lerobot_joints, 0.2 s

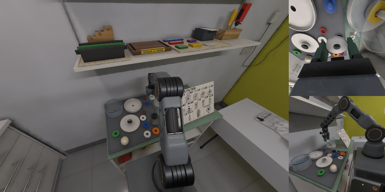R joints 14 38 83 0 60 -13, 573 -127 175, 0 0 -100, -1 -100 0, 55. Torso joints 511. Base. Camera 18 139 744, 69 -25 -68, -33 -94 0
{"j1.pos": 13.9, "j2.pos": 37.6, "j3.pos": 82.7, "j4.pos": 0.0, "j5.pos": 59.8, "j6.pos": -13.3, "grip.pos": 58, "t1.pos": 510.9, "forward.pos": 0.0, "left.pos": 0.0, "turn_left.pos": 0.0}

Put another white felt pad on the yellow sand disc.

{"j1.pos": 16.7, "j2.pos": 37.3, "j3.pos": 76.0, "j4.pos": -0.1, "j5.pos": 66.9, "j6.pos": -16.0, "grip.pos": 48, "t1.pos": 510.8, "forward.pos": 0.2, "left.pos": 0.0, "turn_left.pos": 0.0}
